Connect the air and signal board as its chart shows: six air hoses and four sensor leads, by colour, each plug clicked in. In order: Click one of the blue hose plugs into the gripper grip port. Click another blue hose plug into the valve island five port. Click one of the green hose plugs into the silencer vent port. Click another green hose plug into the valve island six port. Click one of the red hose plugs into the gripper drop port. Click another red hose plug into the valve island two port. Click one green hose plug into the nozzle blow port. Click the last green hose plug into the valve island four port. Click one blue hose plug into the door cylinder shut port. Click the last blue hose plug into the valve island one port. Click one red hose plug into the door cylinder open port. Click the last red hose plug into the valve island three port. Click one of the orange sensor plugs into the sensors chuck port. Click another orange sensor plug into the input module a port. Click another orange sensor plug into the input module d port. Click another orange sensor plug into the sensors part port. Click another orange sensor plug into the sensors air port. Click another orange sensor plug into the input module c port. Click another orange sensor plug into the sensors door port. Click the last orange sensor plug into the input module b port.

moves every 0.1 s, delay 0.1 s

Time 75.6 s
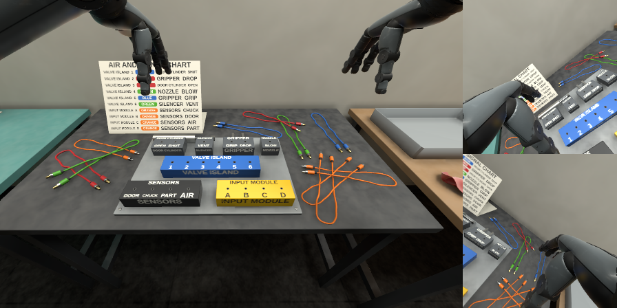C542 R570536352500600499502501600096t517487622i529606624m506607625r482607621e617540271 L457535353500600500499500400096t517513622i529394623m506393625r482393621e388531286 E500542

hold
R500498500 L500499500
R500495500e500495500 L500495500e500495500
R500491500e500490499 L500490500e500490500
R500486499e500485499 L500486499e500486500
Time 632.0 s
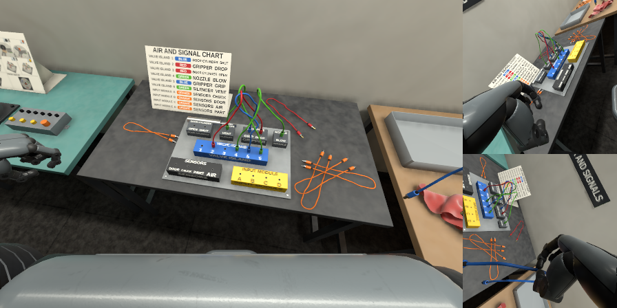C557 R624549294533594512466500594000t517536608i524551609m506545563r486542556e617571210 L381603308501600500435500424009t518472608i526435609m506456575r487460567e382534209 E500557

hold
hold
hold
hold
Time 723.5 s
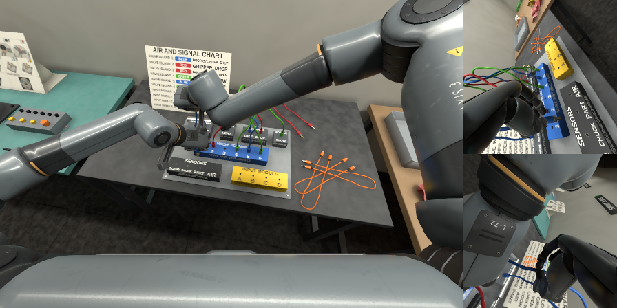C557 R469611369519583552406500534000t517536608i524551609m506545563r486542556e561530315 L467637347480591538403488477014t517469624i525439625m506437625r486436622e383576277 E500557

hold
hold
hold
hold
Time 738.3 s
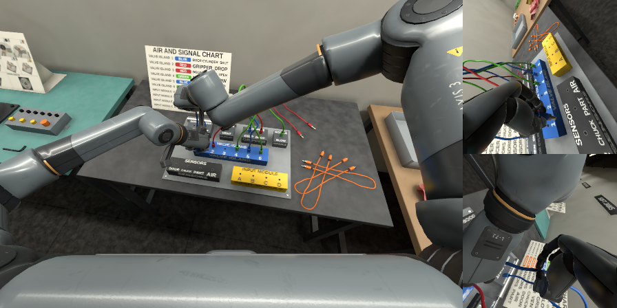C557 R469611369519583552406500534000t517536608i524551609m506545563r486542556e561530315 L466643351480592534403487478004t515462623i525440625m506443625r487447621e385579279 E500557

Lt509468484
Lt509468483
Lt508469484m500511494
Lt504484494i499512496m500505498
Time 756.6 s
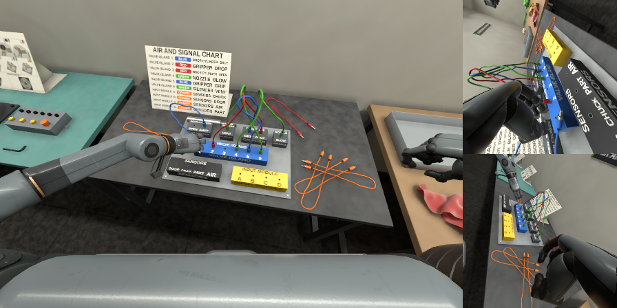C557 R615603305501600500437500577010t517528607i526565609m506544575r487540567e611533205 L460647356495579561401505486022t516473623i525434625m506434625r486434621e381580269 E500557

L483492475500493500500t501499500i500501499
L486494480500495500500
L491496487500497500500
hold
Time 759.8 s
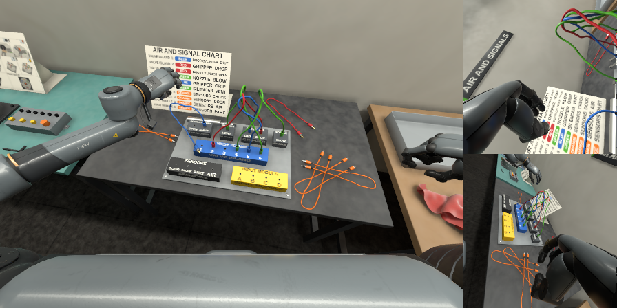C557 R615603305501600501437500577010t517528607i526565609m506544575r487540567e611533205 L444607392497572569430548447021t517472623i525435624m506434625r486434621e380574272 E500557

L480518512489492502500e504499509
L483521508488494502500e504499509
L487522505487496502500e505499510
L490523502486498501500e505497511
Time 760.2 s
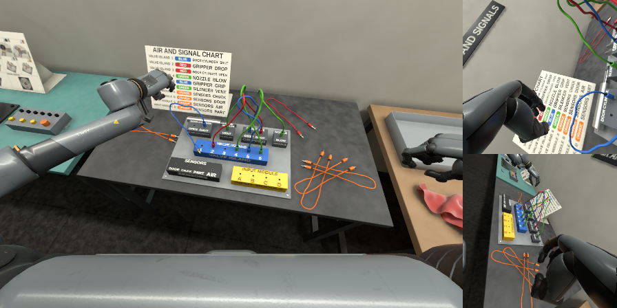C557 R615603305501600501437500577010t517528607i526565609m506544575r487540567e611532205 L435616396489583555435536433021t517472623i525435624m506434625r486434621e382574277 E500557

L493521499485499501500e504495510
L496520496485501501500e504495510
L499518493485502500500e504494510
L503516491486503499500e504493510
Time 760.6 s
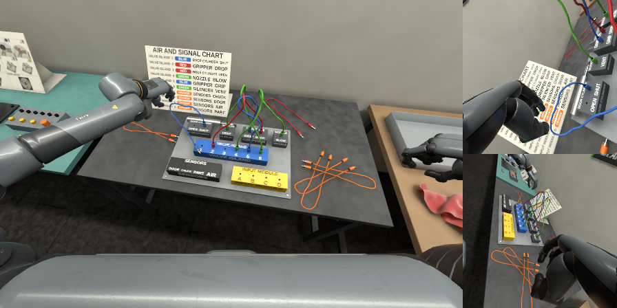C557 R615603305501600500437500577010t517528607i526565609m506544575r487540567e611533205 L433625395488593535435519427021t517472623i525435624m506434625r486434621e384572281 E500557

L506513491487505498500e504493510
L507510491488505498500e504493510
L508506491489505498500e504491510
L508503491490506498500e504491510
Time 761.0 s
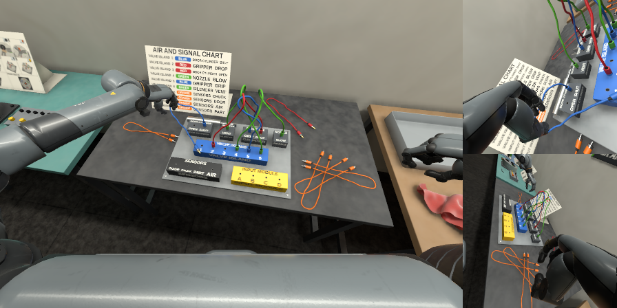C557 R615603305501600500437500577010t517528607i526565609m506544575r487540567e611533205 L435631390492598518430507429021t517472623i525435624m506434625r486434621e385569285 E500557

L508501492491506498500e504491509
L508500492492505497500e503492507
L508499494494504497500e503493506
L506499494495503498500e503495506
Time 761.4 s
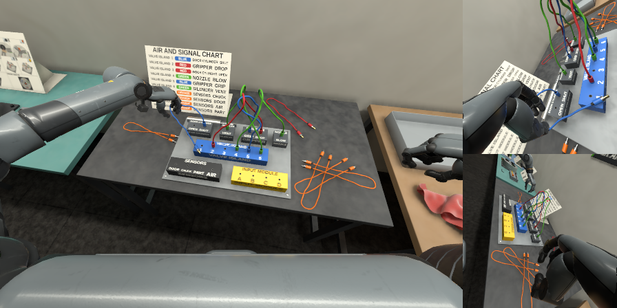C557 R615603305501600500437500577010t517528607i526565609m506544575r487540567e611532205 L439632386497600506424501435021t517472623i525435624m506434625r486434621e387565289 E500557

L505498495496503498500e502496504
L504498496497503498500e502498504
L503499498e501497502
hold
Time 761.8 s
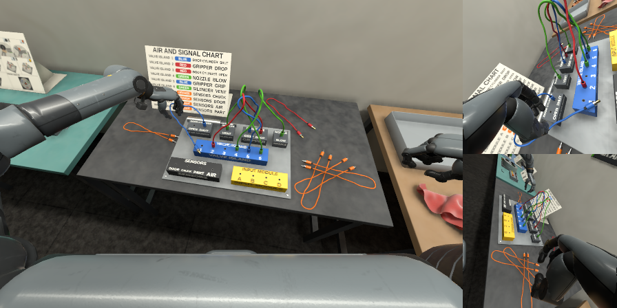C557 R615603305501600500437500577010t517528607i526565609m506544575r487540567e611533205 L441631384500600501421500438021t517472623i525435624m506434625r486434621e388564291 E500557

L500500499499500500500
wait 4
Lt500501501i500499501m500501500
Lt500507502i501491502m500507495r500503499
Lt500521503i502477503m500518481r501516489
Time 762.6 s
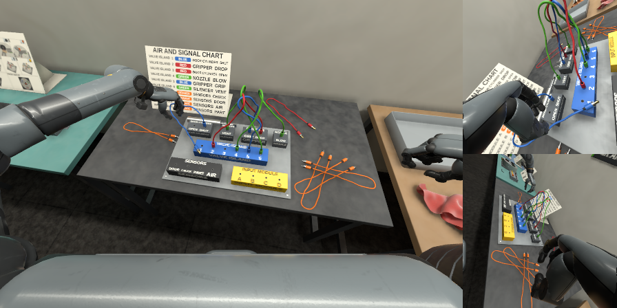C557 R615603305501600500437500577010t517528607i526565609m506544575r487540567e611533205 L442631384500600500421500438021t517472623i525434625m506434625r486434621e388563291 E500557

Lt500532500i503469500m500519466r502524471
Lt500533497i503470497m500512461r501522459
Lt500523496i502481496m500506472r500511461
Lm500502487
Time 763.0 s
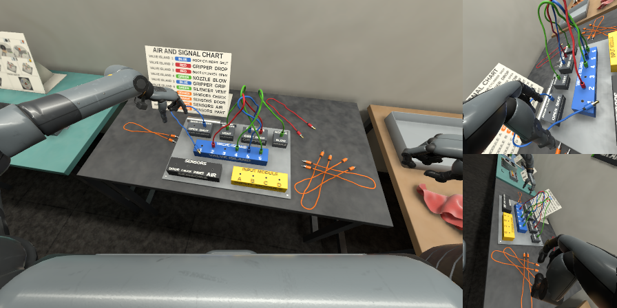C557 R615603305501600500437500577010t517528607i526565609m506544575r487540567e611533205 L442631384500600500421500438055t517501625i528404626m506455592r487458593e388563291 E500557

Lm500502493r500501490
Lm500500496r500500495
Lr500499496
hold
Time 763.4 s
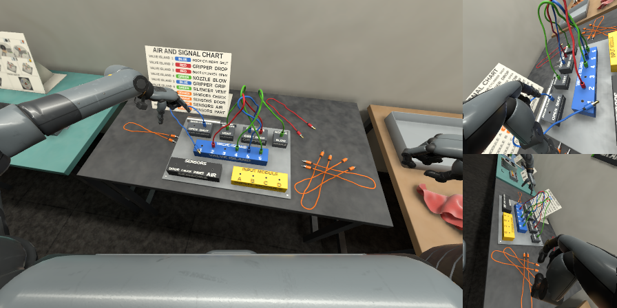C557 R615603305501600500437500577010t517528607i526565609m506544575r487540567e611533205 L442631384500600500421500438070t516513622i529395624m506457576r487461569e388563291 E500557

hold
hold
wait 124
L495515512t500491502i499507502
L489530525t501485502i499513502
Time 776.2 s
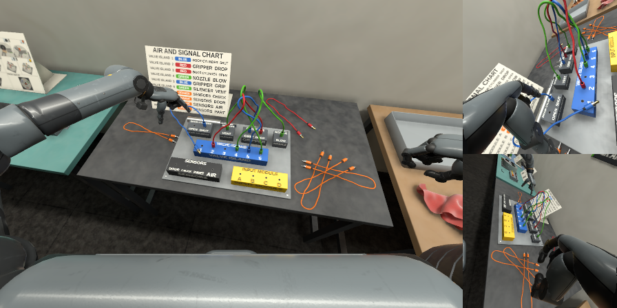C557 R615603305501600501437500577010t517528607i526565609m506544575r487540567e611533205 L441632385500600500421500438070t517513622i529395624m506456575r487460567e388563291 E500557

L489537528500499500500t500483498i498516499
L490535526t500487494i499511497
L493528518t500489488i499509491
L496519509t500489486i499511485
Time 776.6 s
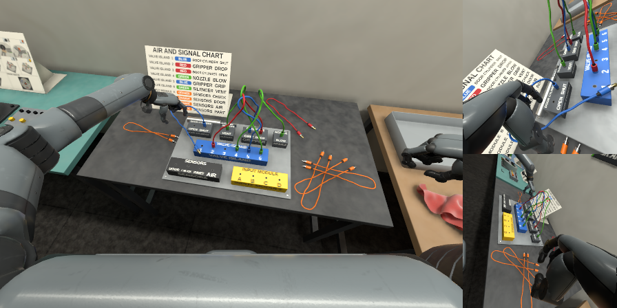C557 R615603305501600500437500577010t517528607i526565609m506544575r487540567e611533205 L437647395500600499422500437042t517493620i527412623m506456575r487460567e400572299 E500557

L498510503t500489490i499511487
Lt500489495i499510493
Lt500490498i499510498
Lt500489500i499512500
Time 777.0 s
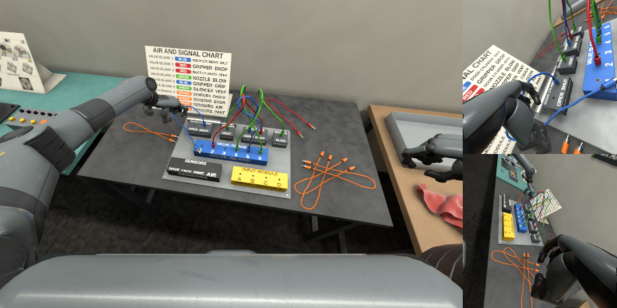C557 R615603305501600501437500577010t517528607i526565609m506544575r487540567e611533205 L436651398500600500422500437022t517480608i526426609m506456575r487460567e405575302 E500557

Lt500499499i500502499m500500499
Lt501493498i500507497m500500497r500500498
L499499500t500503500i500503500m500500499r500500501
Lt500500501m500500501r500500501
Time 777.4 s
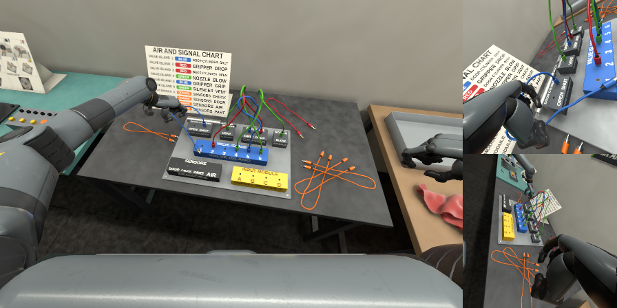C557 R615603305501600500437500577010t517528607i526565609m506544575r487540567e611533205 L436651397500600500422500437010t517473607i526435608m506456574r487460566e404575301 E500557

Lt500500501r500500501
Lt500497500m500500501
Lt501497498i500504498
Lt501490496i499511495m500500497r500500497
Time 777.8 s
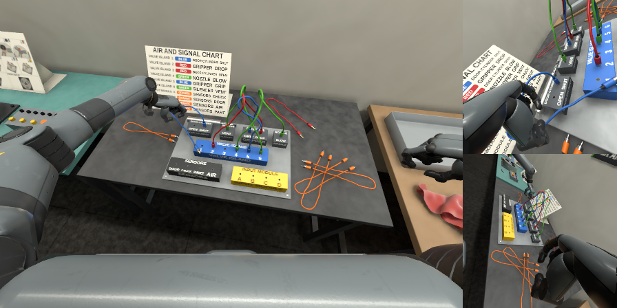C557 R615603305501600500437500577010t517528607i526565609m506544575r487540567e611533205 L436651398500600500422500437009t517472608i525437609m506456575r487460567e404575301 E500557

L501505501t500499499i500502499m500500499r500500499
L502515502t499501502i500496502m500500501r500500501
L503521502500499500500t499504502m500500502r500500502
L503520502m500500501
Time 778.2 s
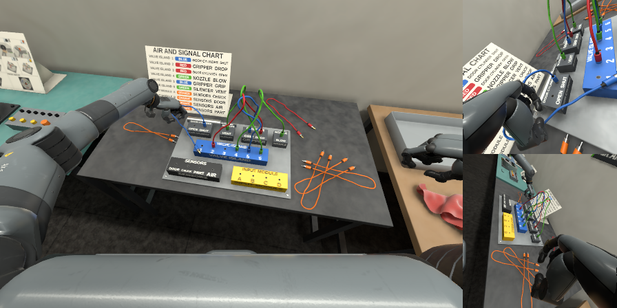C557 R615603305501600501437500577010t517528607i526565609m506544575r487540567e611533205 L436655398500600500422500437005t517469607i525439608m506456575r487460566e407576302 E500557

L502517502
L502515501
L501512500
L500509500
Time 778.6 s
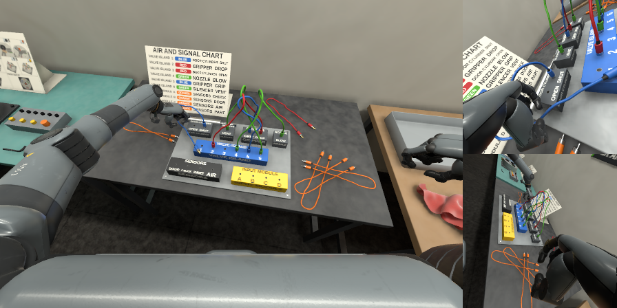C557 R615603305501600500437500577010t517528607i526565609m506544575r487540567e611533205 L437662399500600500423500437007t517470607i525437609m506456575r487460567e413580304 E500557

L500505500
L501502500
hold
hold
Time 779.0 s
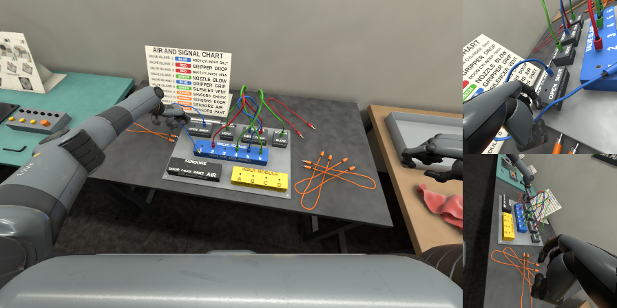C557 R615603305501600500437500577010t517528607i526565609m506544575r487540567e611533205 L437664399500600500423500437007t517470607i525437609m506456575r487460567e416581305 E500557

hold
Lt500495500i499505500
hold
Li499505500
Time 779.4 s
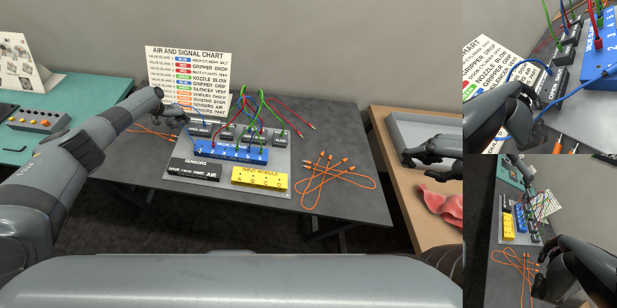C557 R615603305501600500437500577010t517528607i526565609m506544575r487540567e611533205 L437664399500600500423500437004t517469607i525439609m506456575r487460567e416581305 E500557

Li499505500
Lt500499501i500505500
Lt500498500i500505499
Lt500497500i500505499
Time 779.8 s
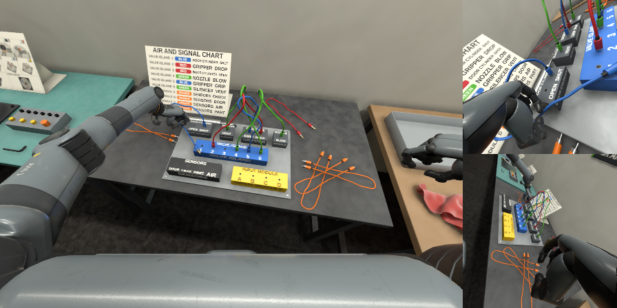C557 R615603305501600500437500577010t517528607i526565609m506544575r487540567e611533205 L437664399500600500423500437000t517465608i525445609m506456575r487460567e416581305 E500557

Lt500496500i500504500
Lt500496500
Lt500496500
Lt500498500
Lt501498498i500503498m500500499r500500499
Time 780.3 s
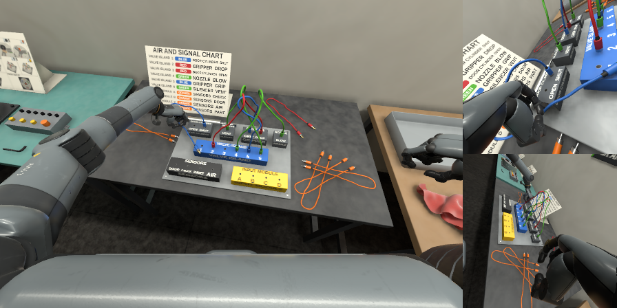C557 R615603305501600500437500577010t517528607i526565609m506544575r487540567e611533205 L437664399500600500423500437000t517461608i524449609m506456575r487460567e416581305 E500557

Lm500500497r500500497
hold
Lt500498499m500500497r500500497
Lm500500497r500500497
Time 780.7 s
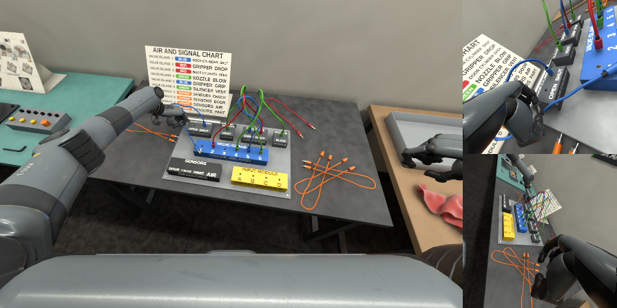C557 R615603305501600500437500577010t517528607i526565609m506544575r487540567e611533205 L437664399500600500423500437000t517461607i524450609m506456573r487460565e416581305 E500557

Lm500500497r500499498
Lr500499498
hold
L500498500
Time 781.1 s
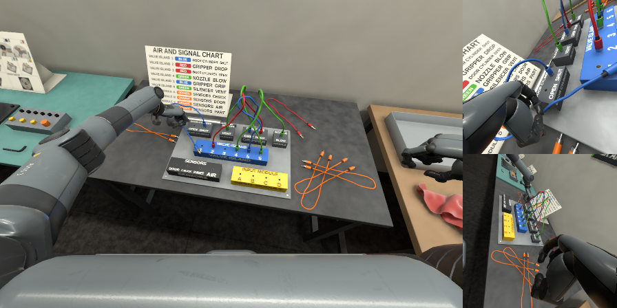C557 R615603305501600500437500577010t517528607i526565609m506544575r487540567e611533205 L437664399500600500423500437000t517461607i524450609m506456569r487459561e416581305 E500557

L500494500
L500490499501500500500
L502486497502500501500e478492493
L502481496504500503500
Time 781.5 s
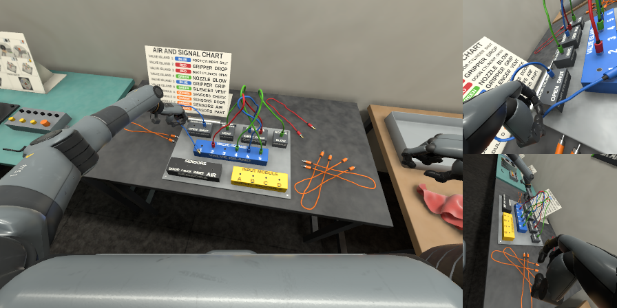C557 R615603305501600500437500577010t517528607i526565609m506544575r487540567e611532205 L437661399500600501423500437000t517461607i524450609m506456569r487459561e413580303 E500557

L504474494505500503500
L506469492505501503500
L508465490506503504500
L510462487506506505500
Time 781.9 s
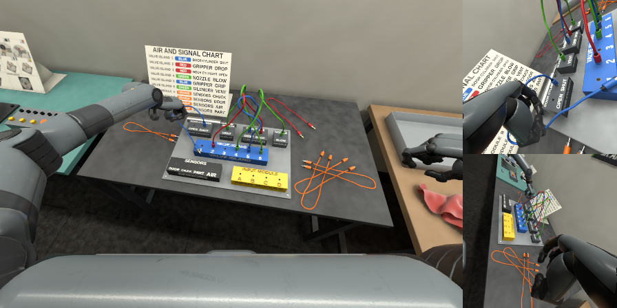C557 R615603305501600500437500577010t517528607i526565609m506544575r487540567e611533205 L439649396494599509422501437000t517461607i524450609m506456569r487459561e400574299 E500557

L512459485507508505500e478476488
L514458484507510505500
L515459483507512504500
L515462483506514503500
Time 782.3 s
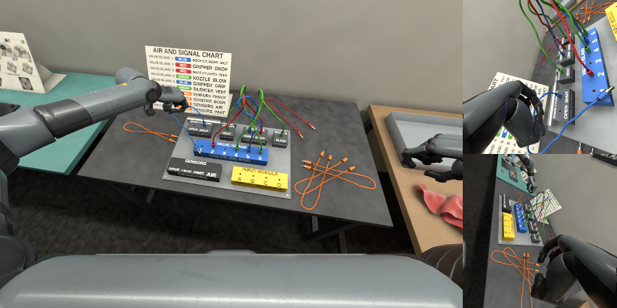C557 R615603305501600500437500577010t517528607i526565609m506544575r487540567e611533205 L445631390488597521414501448000t517461607i524450609m506456569r487459561e390564293 E500557

L514465485504515503500
L512471487503513502500
L511477489503511501500
L508482491502510500500
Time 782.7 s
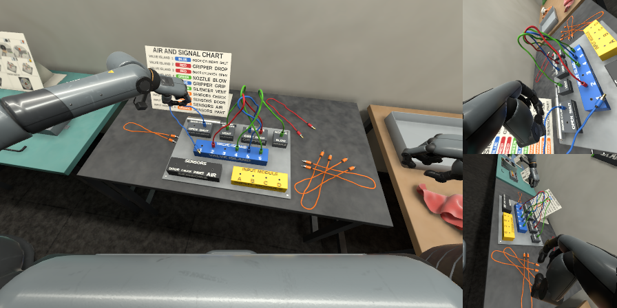C557 R615603305501600500437500577010t517528607i526565609m506544575r487540567e611533205 L450617383489595530406500466000t517461607i524450609m506456569r487459561e385558289 E500557

L506486494502507500500
L504491496501504500500
L502496498500502500500
Li500501499
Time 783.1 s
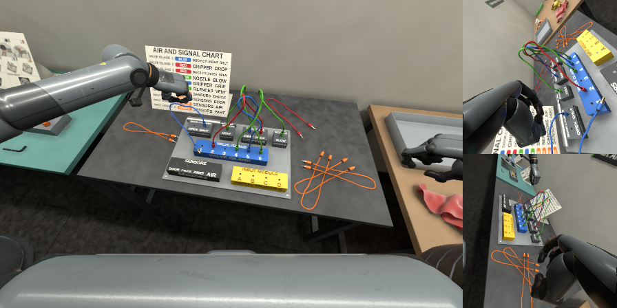C557 R615603305501600500437500577010t517528607i526565609m506544575r487540567e611533205 L453612381492594533403501475000t517461607i524450609m506456569r487459561e384555288 E500557

hold
hold
L492514508495493499500t500500499i500500499r500500501
L484528516490487497500t500504500i500494500m500500502r500501503
L482534519488485495500t500509502i501488501m500500505r500501505e512512513
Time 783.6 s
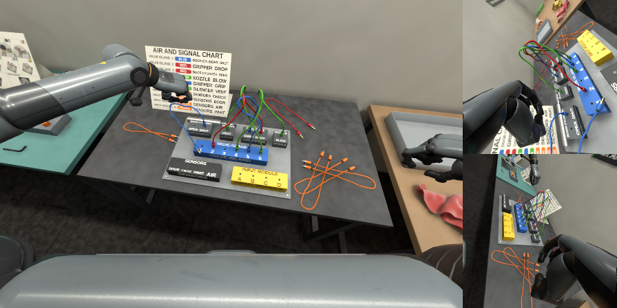C557 R615603305501600501437500577010t517528607i526565609m506544575r487540567e611533206 L451614382491595530404501472000t517461607i524450608m506456569r487459561e385556289 E500557

L481534519488484495500t500509501i501487501m500500505r500501505
L481533519489484495500m500500504r500500503
L482533517490485494500
R500500499 L485531515492487495500i500499500
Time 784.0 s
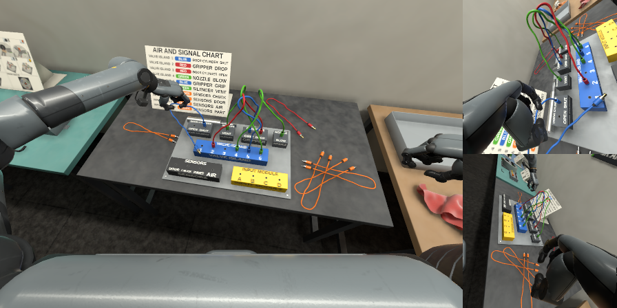C557 R615603305501600500437500577010t517528607i526565609m506544575r487540567e611533205 L444629390494599511413500450007t517470608i525437609m506456574r487460567e391562295 E500557

L488531514495490496500
L492529512497494498500
L495527510499497499500
L498521508
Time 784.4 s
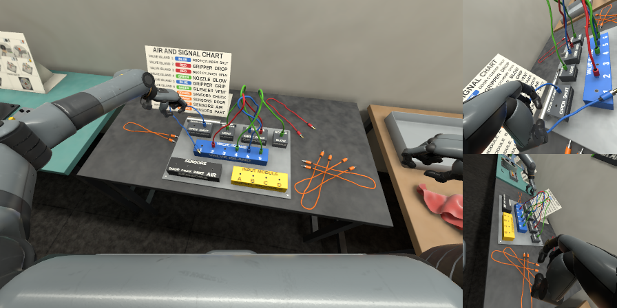C557 R615603305501600501437500577010t517528607i526565609m506544575r487540567e611533205 L438642396500600500422500437008t517471608i526436609m506456575r487460567e399570300 E500557

L499516505
L499508503
L500502501500500500500
L500499500
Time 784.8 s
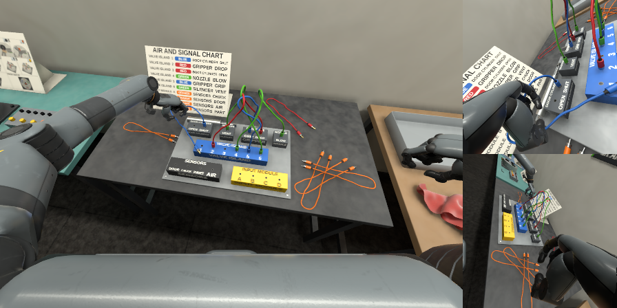C557 R615603305501600500437500577010t517528607i526565609m506544575r487540567e611533205 L438650398500600500423501437008t517471608i526436609m506456575r487460567e405574302 E500557

hold
L499502500
L499512501
L499523501
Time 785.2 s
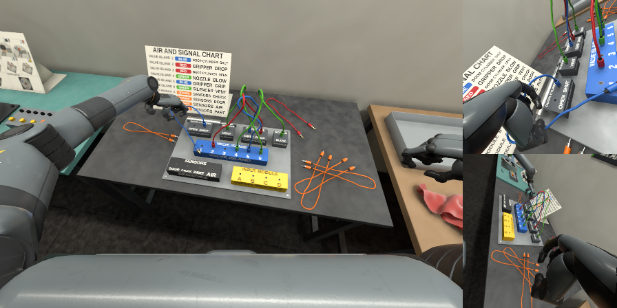C557 R615603305501600500437500577010t517528607i526565609m506544575r487540567e611533205 L438650399500600500423501437008t517471608i526436609m506456575r487460567e405574302 E500557

L500527501
L500526501500500501500
L500523500
L499519500
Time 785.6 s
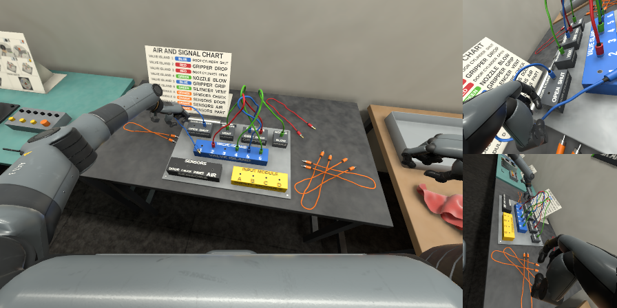C557 R615603305501600500437500577010t517528607i526565609m506544575r487540567e611533205 L437662399500600500423500437008t517471608i526436609m506456575r487460567e412579304 E500557

L499513500
L500508500
L500504500
hold
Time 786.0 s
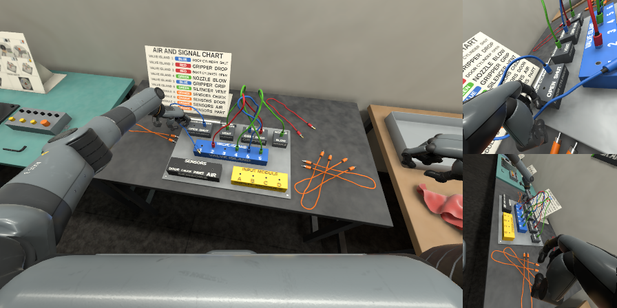C557 R615603305501600500437500577010t517528607i526565609m506544575r487540567e611533205 L437667399500600500423500437008t517471608i526436609m506456575r487460567e419582306 E500557

hold
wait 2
L500501499
hold
hold
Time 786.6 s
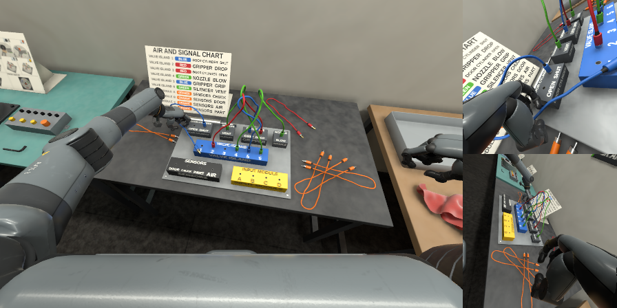C557 R615603305501600500437500577010t517528607i526565609m506544575r487540567e611533205 L437667399500600501423500437008t517471608i526436609m506456575r487460567e419582306 E500557

hold
L500501500t501495500i500505500
hold
hold
Lt500498500i500505500
